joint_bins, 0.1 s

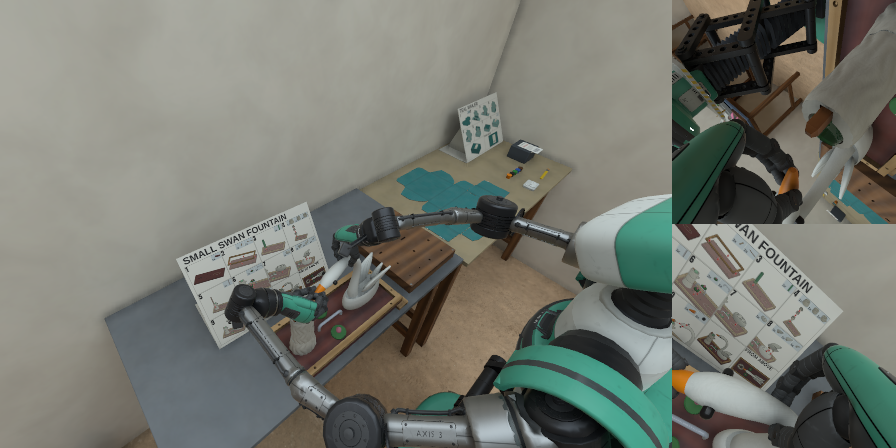R joints 85 -1 -74 74 41 -93 70, 544 116 226, -1 -2 -100, 100 -6 -1, 17, tips 11 29 124, 23 61 125, 11 61 124, -10 43 56, -22 42 51. L joints 62 42 -45 54 119 -107 162, 537 226 186, 30 -92 -27, 88 16 44, 9, tips 18 -36 123, 24 -60 126, 9 -61 126, -10 -43 56, -22 -41 52. Torso joints 312. Base. Camera 158 558 889, 51 -53 -67, -69 -72 4

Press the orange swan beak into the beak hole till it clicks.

128 128 128 128 128 128 128 7 128 128 128 128 128 128 128 128 128 128 128 128 128 128 128 128 128 128 128 128 128 128 0 128 128 128 128 128 128 128 127 128 128 128 128 128 128 128 128 128 128 128
